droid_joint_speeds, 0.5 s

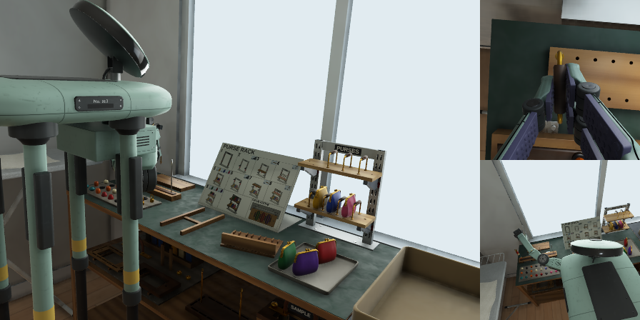R joints -69 95 71 41 93 88 24, 754 529 919, 34 3 -94, 7 -100 0, 10. Torso joints 598. Base. Camera -484 -941 1354, 78 58 -23, 61 -79 6

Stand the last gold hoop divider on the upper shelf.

[-0.21, 0.24, -0.14, 0.48, 0.00, 0.27, -0.82, 1.00, -0.001, 0.000, 0.000, 0.000]
